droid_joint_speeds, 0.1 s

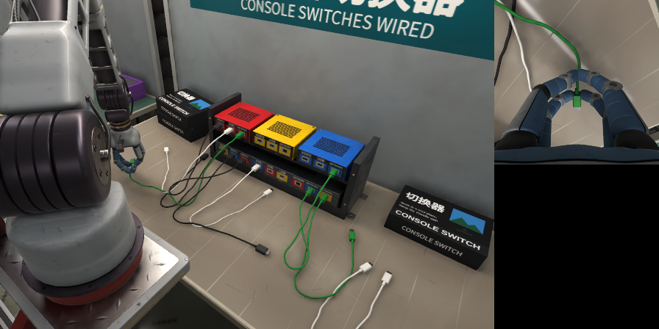R joints -50 54 109 -1 17 -87, 516 394 861, 1 0 -100, -74 67 0, 0, tips 18 -2 146, 18 7 147, -18 12 146, -18 -12 146. Torso joints 564. Base. Camera 66 -386 1481, 66 46 -59, 58 -81 2

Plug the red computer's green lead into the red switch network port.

[-0.21, -0.04, 0.16, 0.08, -0.08, 0.17, 1.00, 0.000, 0.000, 0.000, 0.000, 0.000, 0.000, 0.000, 0.000, 0.000, 0.000, 0.000, 0.000, 0.000, 0.000, 0.000, 0.00]
